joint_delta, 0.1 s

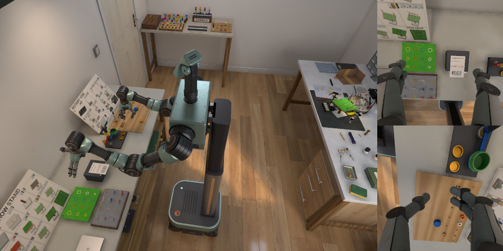R joints 28 6 86 8 -111 -12, 561 -268 151, 4 3 -100, 98 21 5, 39, tips 0 -29 146, 12 27 147, -12 28 147. L joints 44 0 84 0 -111 90, 655 238 288, 29 0 -96, 0 -100 0, 126, tips 0 75 145, 12 -74 147, -12 -74 147. Torso joints 855. Base. Camera -50 827 1384, 9 -65 -75, -99 -14 0

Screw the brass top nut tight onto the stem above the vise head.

R440561511552548456499t500500500i500500499m500501500 L500500500499500500500 B500500500
